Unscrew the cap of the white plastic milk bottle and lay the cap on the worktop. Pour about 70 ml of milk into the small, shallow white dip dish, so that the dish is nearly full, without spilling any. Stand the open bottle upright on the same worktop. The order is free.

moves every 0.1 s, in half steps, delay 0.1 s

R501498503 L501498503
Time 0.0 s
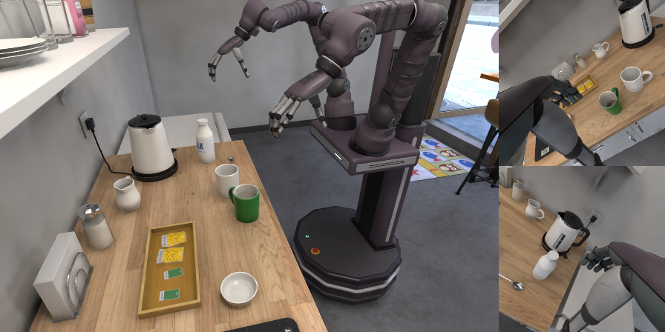C530 R477571551500600500402500481114t515476637i521609641m504609641r487610636l472611618e572523621 L527577431500600500598500519114t515524637i521391641m504391641r487390636l472389618e626522489

hold
Ri501500500r500488501l500497502
Ri502500500m501500500r501451491l498472508
Ri502500500m502500500r502429464l501433494
Ri502500500m502500500r504440438l505425460
Rr503471451l507454439
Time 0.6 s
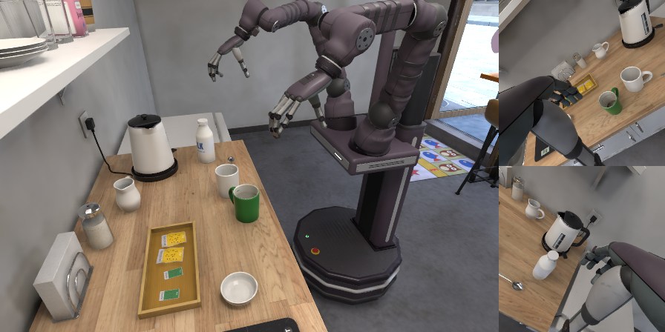C530 R477571551500600500402500481114t515475637i523609641m505609641r489560625l470577626e572523621 L527577431500600500598500519114t515524637i521391641m504391641r487390636l472389618e626522489

Rr502494476l504487456
Rr500499492l502502480
Rr500501494l501502494
Rr500501495 L499500504
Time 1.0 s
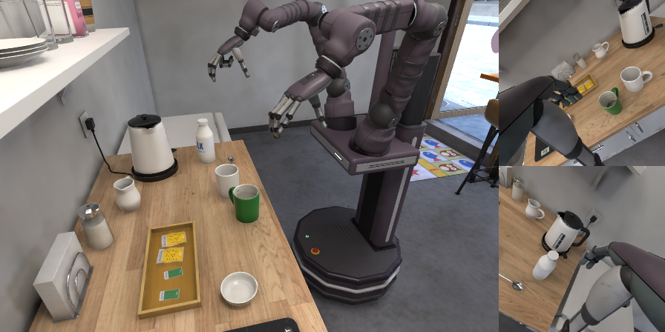C530 R477571551500600500402500481114t515475637i524609641m506609641r491531575l477530566e572523621 L527577431500600500598500519114t515524637i521391641m504391641r487390636l472389618e626522489

L485506512501500503500
L459520524505498504500
L427540542508496507500
L395562562514494509500
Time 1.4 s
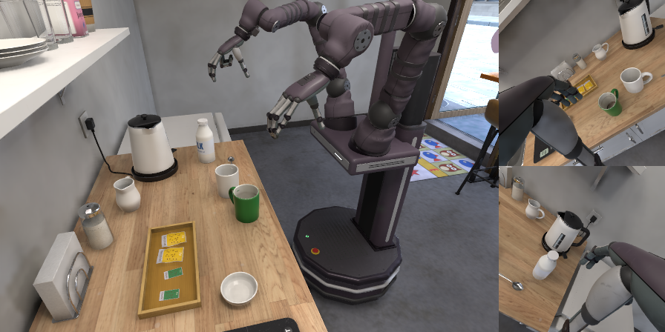C530 R477571551500600500402500481114t515475637i524609641m506609641r491532570l478532563e572523621 L525578432499600501598501520114t515524637i521391641m504391641r487390636l472389618e625522488

L367584584520492514500e432514477
L350602609529490519500e420522469
L342616630539488523500e415532458
L343622651548488526500e412542451
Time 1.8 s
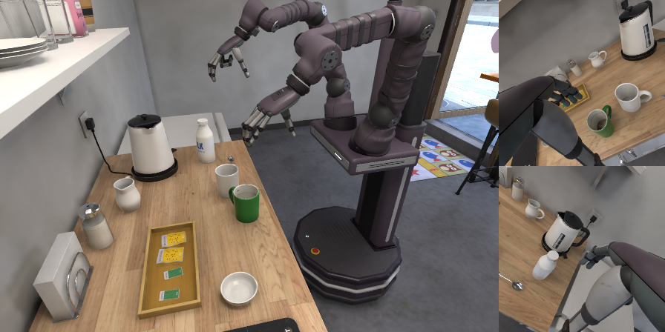C530 R477571551500600500402500481114t515475637i524609641m506609641r491532570l478532563e572523621 L506590443493599510597504523114t515524637i521391641m504391640r487390636l472389618e615524485

L349618669558486528500e412552444
L365606678568484529500e416560438
L382586678574482529500e424566434
L402560671579480529500e435570434
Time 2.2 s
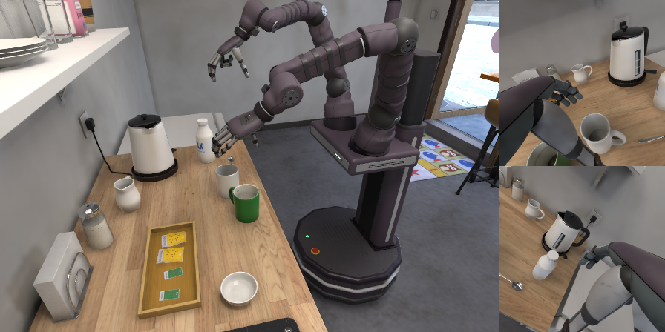C530 R477571551500600500402500481114t515475637i524609641m506609641r491532570l478532563e572523621 L481608468479591536594509532114t515524637i521391641m504391640r487390636l472389618e602531477

L422534655578480524500e447570436
L441510632575480523500
L457492606567482520500
L471482581556486516500
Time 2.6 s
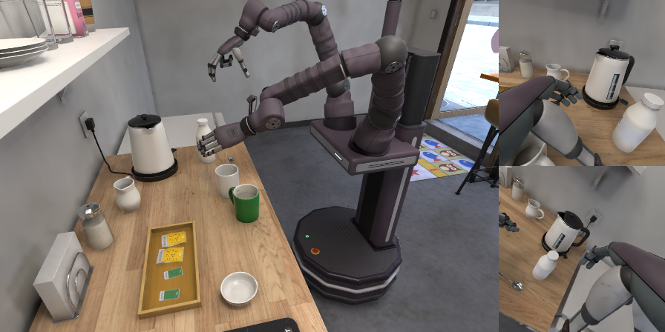C530 R477571551500600500402500481114t515475637i524609641m506609641r491532570l478532563e572523621 L466615494463566565589506545114t515524637i521391641m504391640r487390636l472389618e593541468

L480482554543490511500
L490486533527494508500
hold
hold
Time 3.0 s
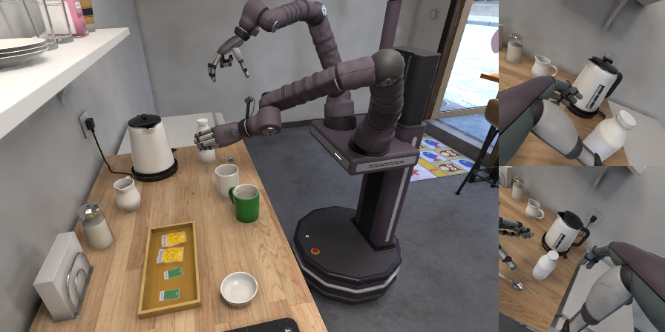C530 R477571551500600500402500481114t515475637i524609641m506609641r491532570l478532563e572523621 L461611505454545577586500551114t515524637i521391641m504391640r487390636l472389618e590548462

hold
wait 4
L503496503
hold
hold
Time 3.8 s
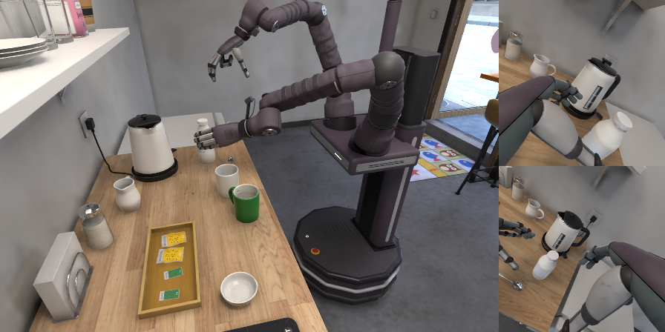C530 R477571551500600500402500481114t515475637i524609641m506609641r491532570l478532563e572523621 L460611506453542578586500552114t515524637i521391641m504391640r487390636l472389618e590549461

hold
Rt500504502i500496500m500495500 L491516520t500496502i500505500m500505500r500505500l500504502
Rt500511502i500488500m500488500 L479534541
Rt500511502i500488500m500488500 L466554564i500505500m500505500r500505500
